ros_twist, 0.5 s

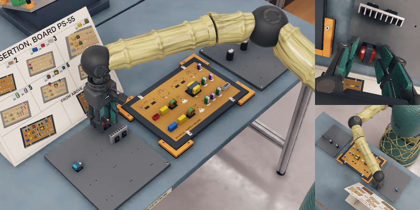R 767 247 40, 0 0 -100, -9 100 0, 43. Camera -68 724 1102, 53 -44 -72, -63 -77 0

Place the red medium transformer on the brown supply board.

twist: {linear: {x: 0.000, y: 0.000, z: -0.001}, angular: {x: 0.00, y: 0.00, z: 0.00}}
gripper: {position: 0.000}
